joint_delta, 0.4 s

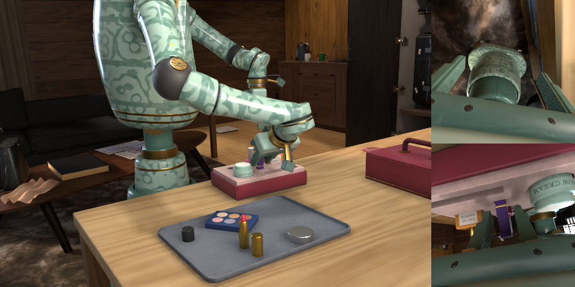R joints 13 52 -27 82 134 -107 101, 313 -312 76, -31 69 -66, -91 -41 -1, 33. L joints 58 18 -86 104 90 -111 121, 347 23 114, 0 0 -100, 0 -100 0, 110. Torso joints 372. Base. Camera 185 -1395 394, 1 97 -24, 100 -2 -5

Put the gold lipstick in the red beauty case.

R498513502520508503511499 B500500500
